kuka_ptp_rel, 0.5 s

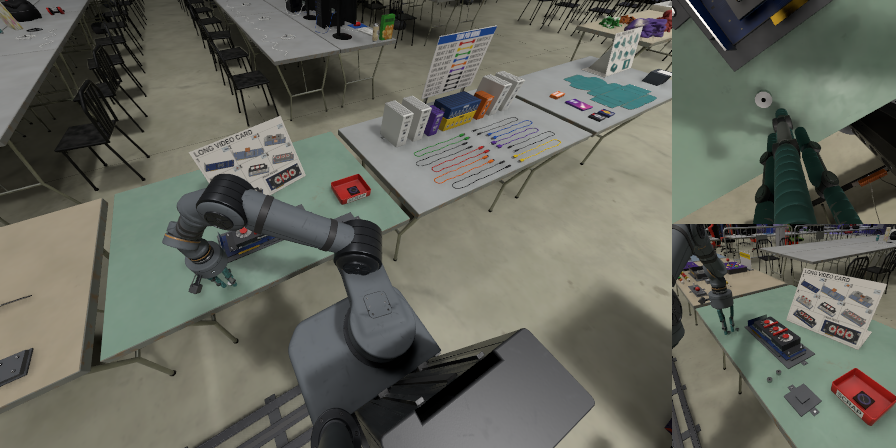R joints 12 -68 59 79 -12 49 33, 463 332 25, -1 0 -100, 17 -99 0, 28. Torso joints 777. Base. Camera 5 135 802, 53 -28 -81, -46 -89 0

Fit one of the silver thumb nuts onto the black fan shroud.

PTP_REL {A1 -0.11, A2 0.14, A3 0.99, A4 -0.28, A5 0.25, A6 -0.84, A7 0.19}
